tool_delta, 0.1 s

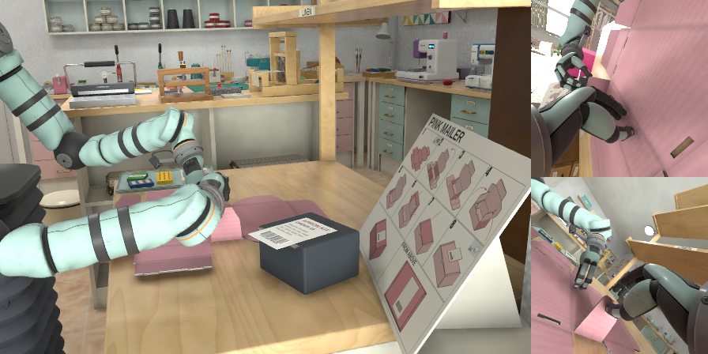R -95 293 904, 14 68 72, 13 -73 67, 22, tips 12 22 104, 18 56 105, 3 56 105. L -131 345 1033, 37 93 7, -19 1 98, 22, tips 12 -22 105, 18 -55 105, 3 -57 105. Base. Camera 1142, -1 26 97, 100 3 0

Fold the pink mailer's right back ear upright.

R503505508502500500499t501500499i500500500 L501501505499500500502t500499500i501495501m500500500 B500500500
